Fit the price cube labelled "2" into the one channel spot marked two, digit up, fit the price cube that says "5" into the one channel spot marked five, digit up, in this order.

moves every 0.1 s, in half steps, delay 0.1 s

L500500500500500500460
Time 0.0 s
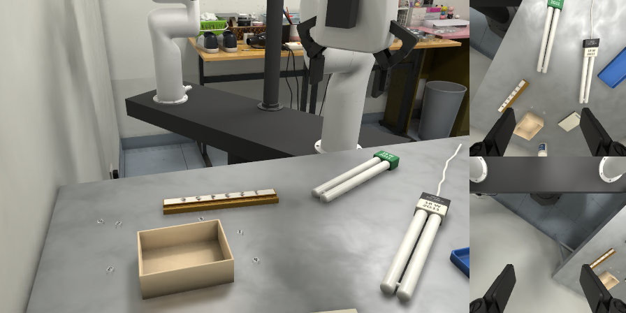C528 R469523478500600500578500438089e442477579 L541545386500600500578500438089e557479492

L489504499500504500460
L471510495500510500460
L443520491500518500460
L419530484500526500465
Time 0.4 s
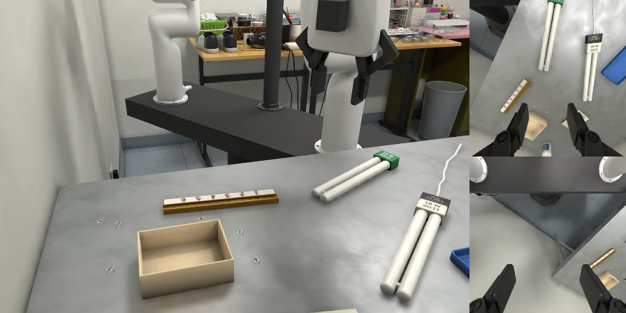C528 R469523478500600500578500438089e442477579 L537546386500600500575500434046e557479491

L401538483500532500500
L395538482500534500500
L393536483498534499500
L393540483498534499500
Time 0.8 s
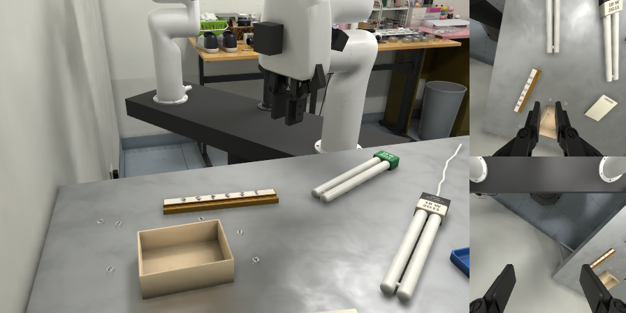C528 R469523478500600500578500438089e442477579 L517554382500600500558500419022e560478480

L395540482499534502500
L396538480499534502500
L395538482499534502500
L393538483499534502500
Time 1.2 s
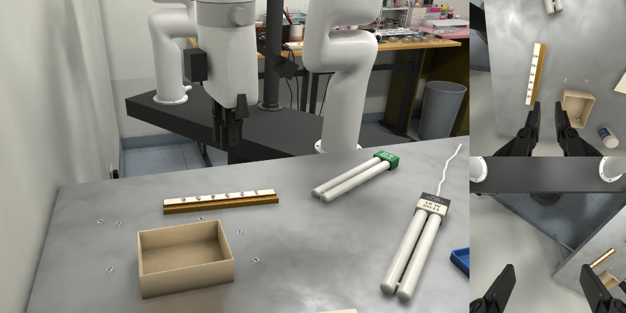C528 R469523478500600500578500438089e442477579 L494562378500600500536500407022e563480460

L395538482498534499500
L394540481498534499500
L396540485498534499500e449562423
L401540481499534502500
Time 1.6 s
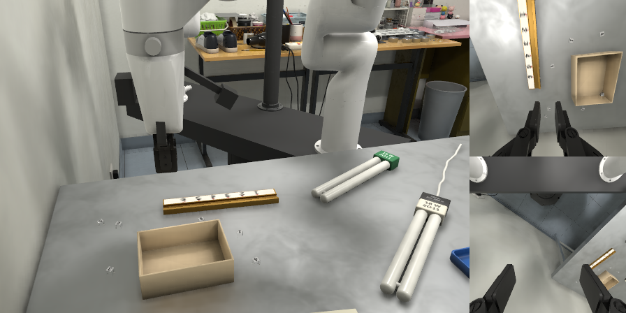C528 R469523478500600500578500438089e442477579 L472570375500600501512501401022e557490440

L408546484499532502500
L426550488497528501500
L457548491498518499500
L482538495
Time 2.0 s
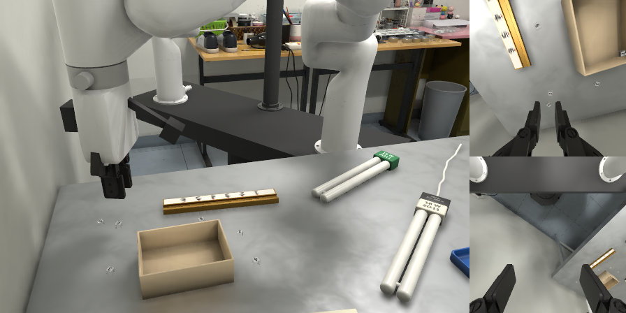C528 R469523478500600500578500438089e442477579 L454580372500600501490501400022e545504429

L495524497499502502500
L500510500
hold
hold
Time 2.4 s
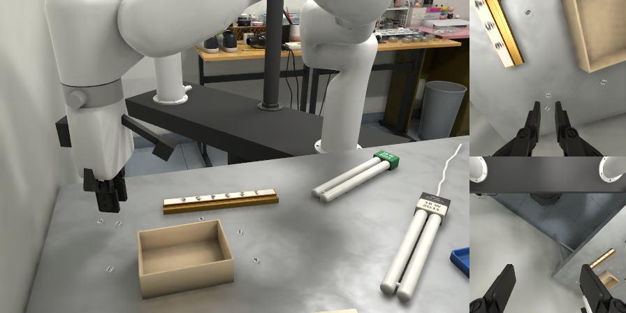C528 R469523478500600500578500438089e442477579 L453584372500600500489500401022e543507428

L500500500
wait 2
L503520499500502500500
L504540498500504500500
L505550498
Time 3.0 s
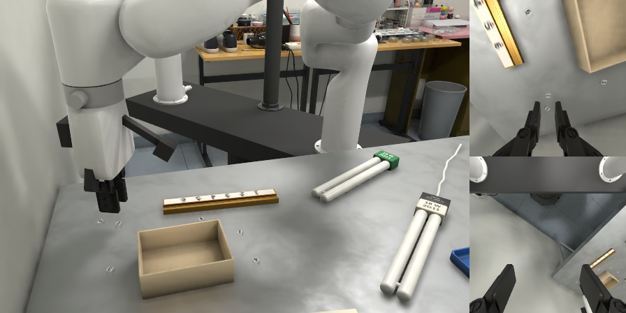C528 R469523478500600500578500438089e442477579 L453585372499600500488500401022e543507428

L501536498e501512489
L497520501e502508492
Le502504497
L502504501
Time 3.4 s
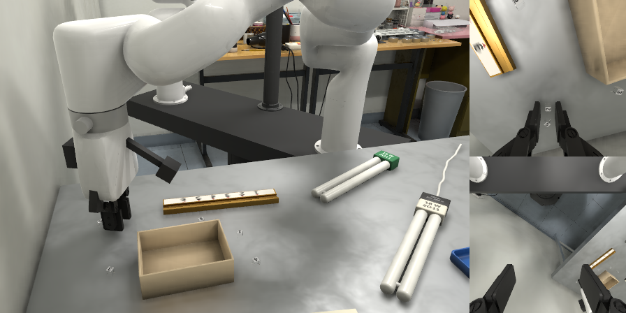C528 R469523478500600500578500438089e442477579 L454593372500600500487500401022e543510426

hold
L500500500
hold
hold
L500500500500502500478
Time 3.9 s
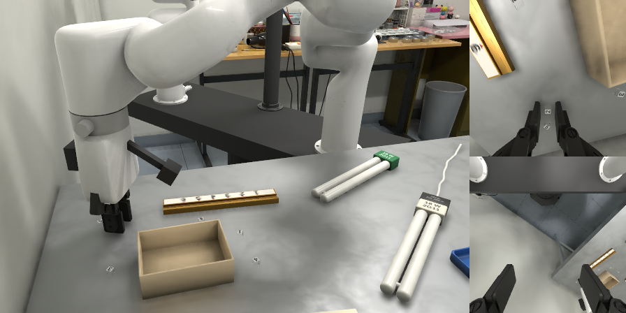C528 R469523478500600500578500438089e442477579 L454594372500600500487500401022e543510426

L500500500
hold
hold
hold
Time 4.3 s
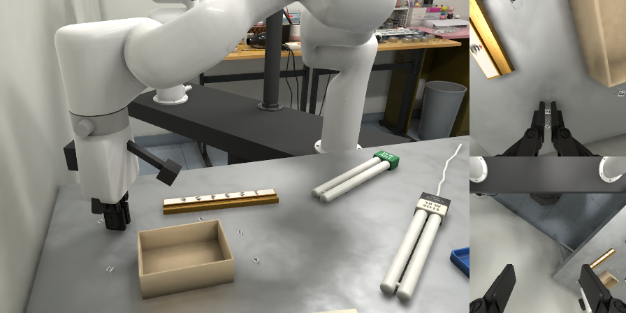C528 R469523478500600500578500438089e442477579 L454594372500600500486500401008e543510426

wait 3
L502480501500498500500
L508462502500496500500
L531452511500492500500
L560464520501488498500
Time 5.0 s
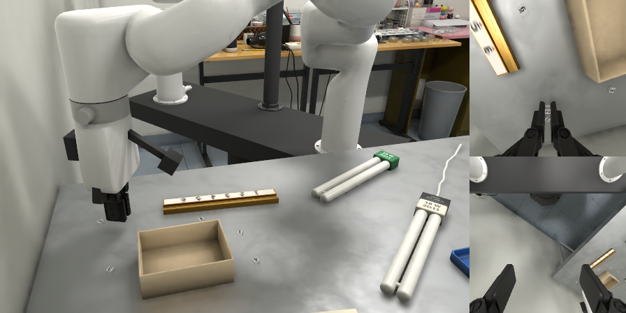C528 R469523478500600500578500438089e442477579 L455588372499600500488500401008e544508427

L588478527500484500500e569436537
L600488534500482500500e574434549
L611502540503482499500e568436562
L609500539502482501500e555440573
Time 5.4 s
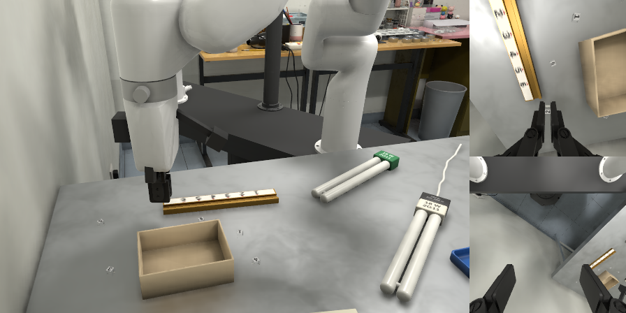C528 R469523478500600500578500438089e442477579 L473585378500600499500499400008e556495435

L607500538502482501500
L607502538502484501500
L594510533501486498500
L577516526501486498500
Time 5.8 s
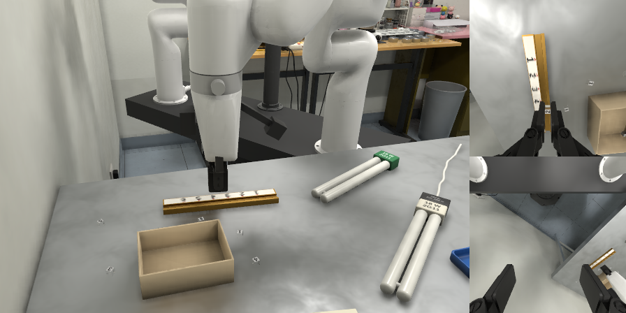C528 R469523478500600500578500438089e442477579 L496585386499600499512499401008e565483452

L546522517
L521524507500494500500
L505520503
L503508499
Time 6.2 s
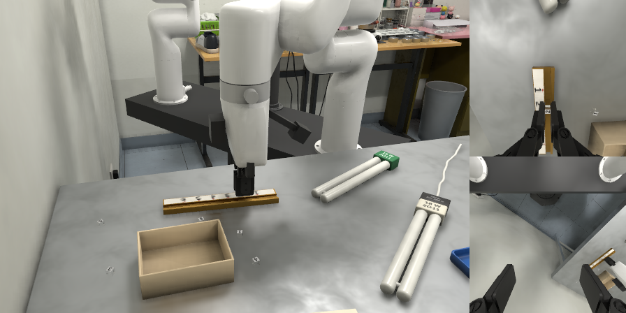C528 R469523478500600500578500438089e442477579 L504590389500600500518500402008e565480461

hold
hold
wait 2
L498502499
L497506501
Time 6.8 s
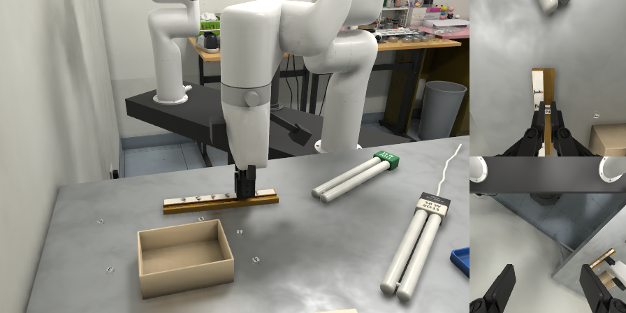C528 R469523478500600500578500438089e442477579 L504590389500600500518500402008e565480460

L497508501
L500508500
L500508500
L500508500
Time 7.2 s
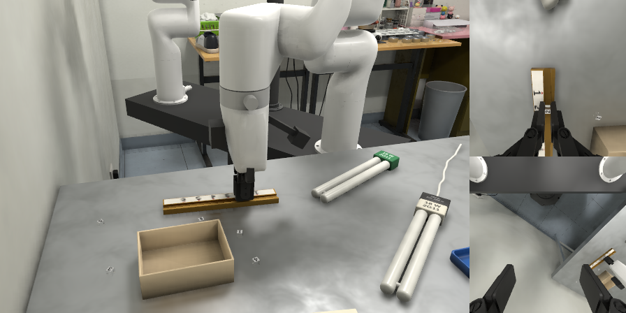C528 R469523478500600500578500438089e442477579 L504592389500600500518500402008e566481459

hold
hold
L500502500500500500514
hold
hold
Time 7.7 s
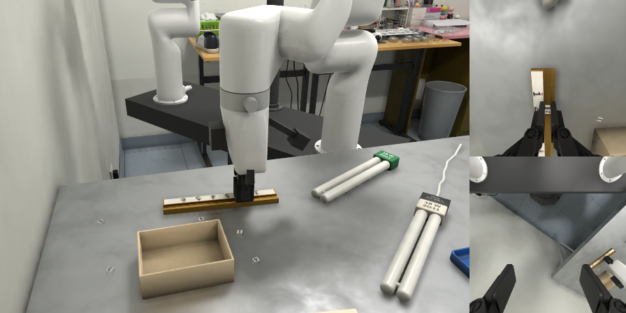C528 R469523478500600500578500438089e442477579 L504592389500600500518500402009e566481458

hold
hold
hold
L501486503500502500500
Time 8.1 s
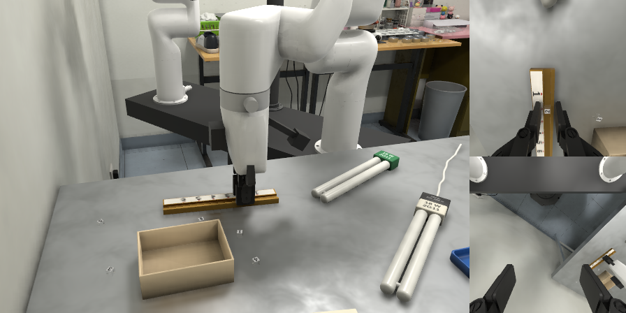C528 R469523478500600500578500438089e442477579 L504592388500600500518500402022e566481458

L497468501500504500500
L479452493500516500500
L460456486500528500500
L438472483500534500500e510518446
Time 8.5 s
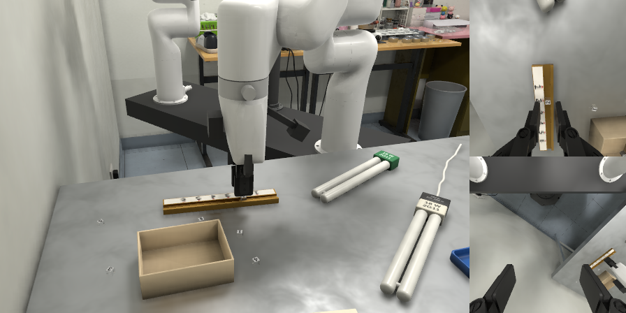C528 R469523478500600500578500438089e442477579 L502586388500600500513500401022e565480461

L426490481500536500500
L419500477501536498500
L419500477500536500500
L416502478500536500500
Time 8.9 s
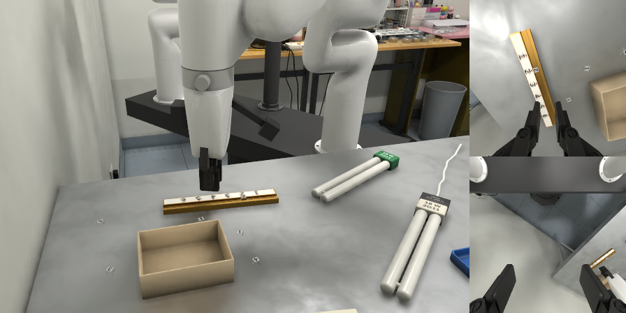C528 R469523478500600500578500438089e442477579 L488583384500600500488500401022e565485448

L422504476500536500500
L416502478500536500500
L421502478498536499500e455552449
L420500480497536501500
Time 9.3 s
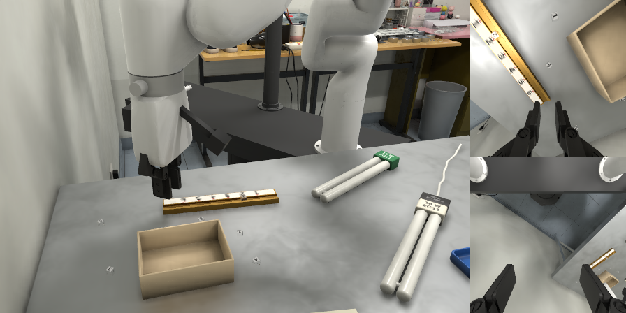C528 R469523478500600500578500438089e442477579 L471583380500600501462501408022e558495434

L420502480499536502500
L424500480500534500500
L433502480500530500500
L451502486498522499500
